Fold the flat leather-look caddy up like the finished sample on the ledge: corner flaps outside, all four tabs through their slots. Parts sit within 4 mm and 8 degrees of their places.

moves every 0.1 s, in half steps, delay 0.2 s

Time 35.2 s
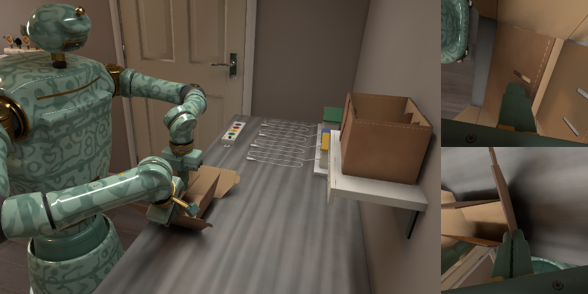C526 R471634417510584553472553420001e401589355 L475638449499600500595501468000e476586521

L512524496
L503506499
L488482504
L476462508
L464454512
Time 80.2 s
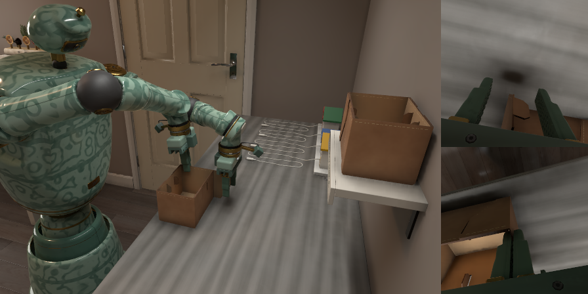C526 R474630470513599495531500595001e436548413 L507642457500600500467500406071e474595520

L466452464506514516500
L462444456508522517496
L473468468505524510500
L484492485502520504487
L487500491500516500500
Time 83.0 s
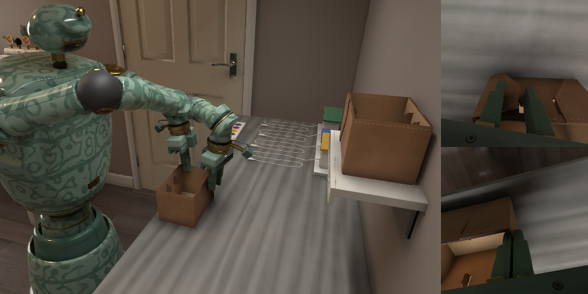C526 R473630470513599495531500595001e436548413 L496633449491599505449500414025e473589512

L497500505500484500500
L497498501500480500500
L497498498500482500500
L497498498500488500500
hold
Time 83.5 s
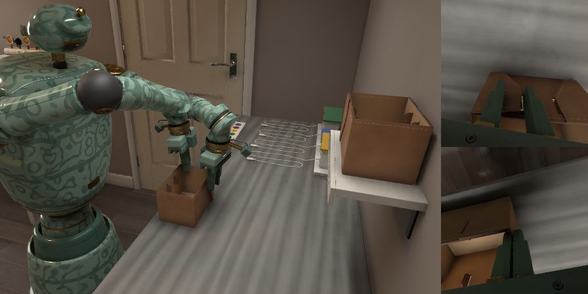C526 R473630470513599495531501595001e436548413 L495633449491599504459500409025e473589513

hold
L497498498500494500500
L493498496500486500500
L492500497499476502500
L493500503499470502500
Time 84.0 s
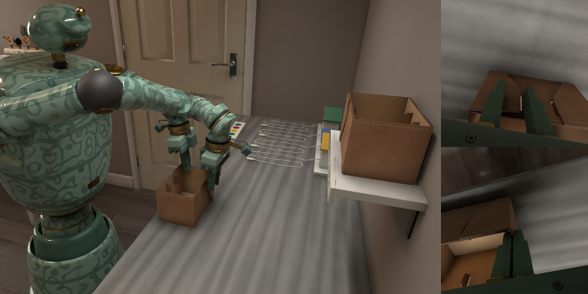C526 R473630470513599495532501595001e436548413 L494633449491599504465501406025e474588514

L497498505500468500500
L495498504500470500500
L494498501500480500500
L496498499499494502500
L499498497501518503500
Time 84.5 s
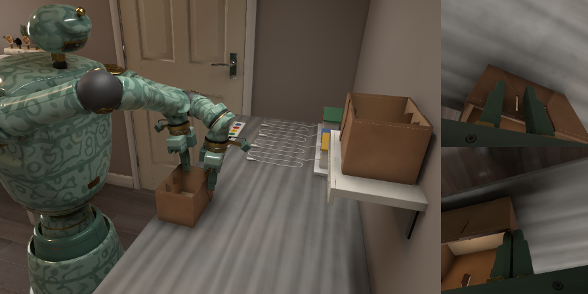C526 R473630470512599495531501595001e436548413 L494633450490600501489500401024e474588516

R504500498498498499529 L505496496502536501500
R501500498 L506482494500528500500
R498498499500500500500 L505468496500512500500
R497498501 L503454499
R499498502 L499448502500500500540
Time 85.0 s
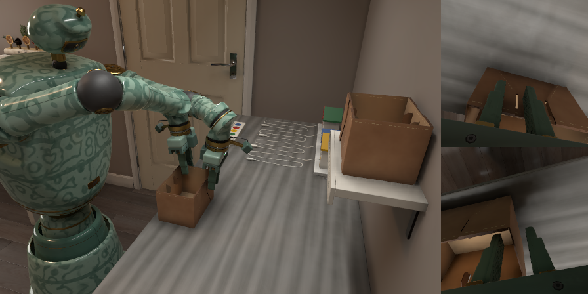C526 R474630469513599495531501595030e436548413 L495631448490599503472500404025e474587514

R499490502 L501450503499500497540
R496480502 L501456506498502496540
R492460502 L501456510497502493540
R490444501 L502450516498502492540
R486440493501500503500 L503450521498504492540
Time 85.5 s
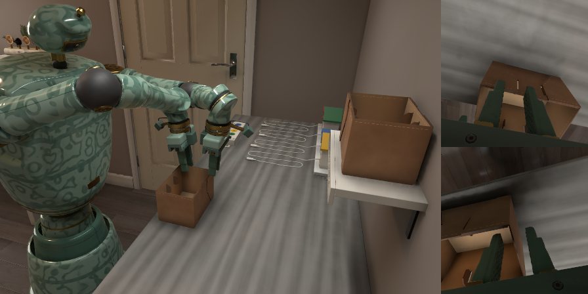C526 R473626470513599495531501595030e435545412 L496618450493600502471500404057e475578515

R478442479503500507540 L502452523497504493540
R465444455505500508540 L503458521499502494515
R450446434505502510540 L502466518499502494500
R440456423504502512540 L501480510
R438464419504502512500
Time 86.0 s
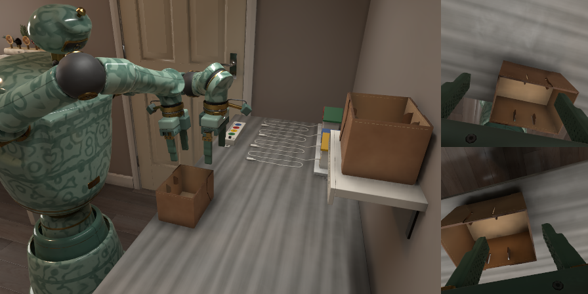C526 R467612463509600497531500595084e430538405 L497607455499600500469500405110e477572521

R447474427502500511500
R456482440502500508500
R474492466501500506500
R490498489
hold
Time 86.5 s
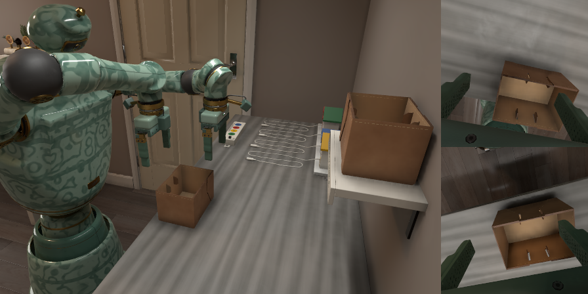C526 R454605445501600501532499595110e418533384 L497606455500600500468500405110e477570522

hold
hold
hold
hold
hold
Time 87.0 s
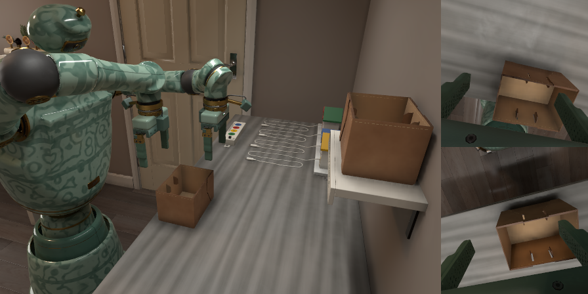C526 R454605445500600500532500595110e418533384 L497606455500600500468500405110e477570522

hold
hold
hold
hold
hold
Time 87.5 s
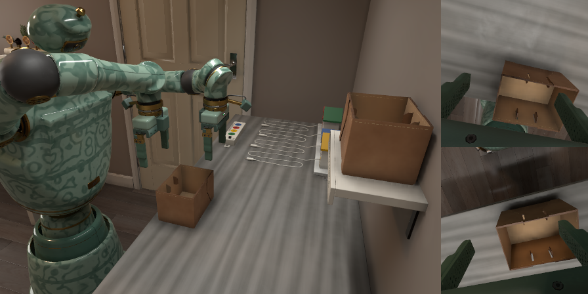C526 R454605445500600500532500595110e418533384 L497606455500600500468500405110e477570522

done
